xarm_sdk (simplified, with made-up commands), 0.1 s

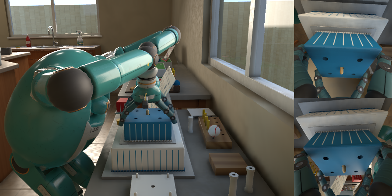R 384 -120 160, -7 26 -96, -97 -26 0, 126, tips 0 -91 136, 12 90 137, -12 88 138. L 357 -16 160, 7 -25 -97, 97 26 0, 126, tips 0 90 136, 12 -91 136, -12 -89 137. Base. Camera 623 -940 474, -27 93 -26, 96 28 -2
right.set_servo_cartesian([384.1, -120.2, 159.8, 179.9, 15.4, -74.9])
right.set_gripper_position(850)
right.move_thumb(0.0, -90.9, 135.6)
right.move_index(11.5, 89.5, 136.6)
right.move_middle(-11.5, 88.3, 137.8)
left.set_servo_cartesian([357.0, -16.2, 160.4, 180.0, 14.9, 104.8])
left.set_gripper_position(850)
left.move_thumb(0.0, 89.6, 136.2)
left.move_index(11.5, -90.6, 136.0)
left.move_middle(-11.5, -89.2, 137.3)
base.move(0.0, 0.0, 0.0)

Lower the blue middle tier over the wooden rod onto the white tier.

right.set_servo_cartesian([384.1, -120.2, 164.8, 180.1, 15.4, -75.0])
right.move_thumb(0.0, -93.9, 132.6)
right.move_index(11.5, 92.5, 134.6)
right.move_middle(-11.5, 91.3, 134.8)
left.set_servo_cartesian([357.0, -16.2, 166.4, 179.9, 14.6, 104.8])
left.move_thumb(0.0, 91.6, 134.2)
left.move_index(11.5, -94.6, 134.0)
left.move_middle(-11.5, -93.2, 134.3)
